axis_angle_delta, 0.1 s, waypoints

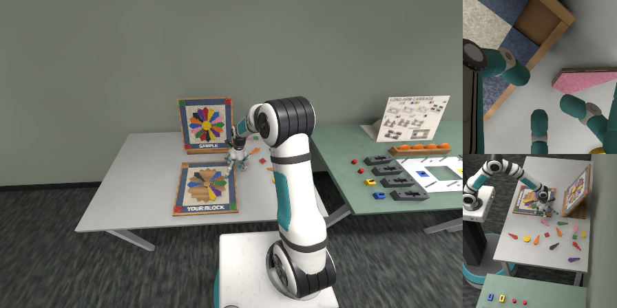R 578 119 58, -3 3 -100, -28 -96 -2, 40, tips 0 -28 133, 111 -36 131, 17 23 133, -17 22 132, -113 -36 129. Base. Camera 21 183 797, 66 -4 -75, -5 -100 0

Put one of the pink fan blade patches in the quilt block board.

position: 1.5 -5.3 -1.4; rotation: -0.06 0.09 -0.99 13.4; gripper: 4.0; thumb: 0.0 0.1 0.0; index: 0.2 -0.1 -0.2; middle: 0.0 0.0 0.0; ring: 0.0 -0.1 0.0; little: 0.0 0.0 0.0
base: 0.0 0.0 0.0
